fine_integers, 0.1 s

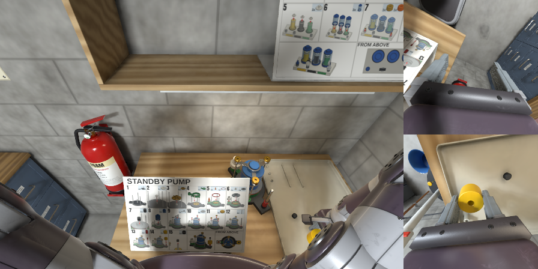R 226 -400 92, 1 -2 -100, 100 7 1, 51. L 136 386 178, 0 -1 -100, -30 95 0, 94. Base. Camera 22 0 774, 72 1 -69, 1 -100 0
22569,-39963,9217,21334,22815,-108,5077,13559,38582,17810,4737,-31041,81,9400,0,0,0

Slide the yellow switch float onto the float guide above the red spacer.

25352,-37049,13268,21619,22717,84,4093,13571,38613,17798,4736,-31043,117,9400,-8,15,1
